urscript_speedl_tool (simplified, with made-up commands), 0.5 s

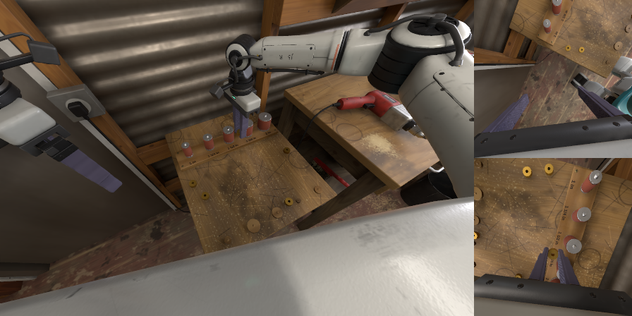R 12 420 413, 0 100 -1, -54 1 84, 24. L -307 286 169, 0 100 0, 88 0 -47, 128. Base. Head -12 55. Camera 1275, 0 82 57, 100 0 0

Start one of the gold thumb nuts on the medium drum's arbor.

right: speedl(in_tool([0.023, 0.064, -0.016, 0.00, -0.01, -0.70]), a=5)
right: rq_move(227)
left: speedl(in_tool([0.000, 0.000, 0.000, 0.00, 0.00, 0.00]), a=5)
left: rq_move(0)
set_base([0.000, 0.000, 0.000])
set_head([0.00, 0.00])
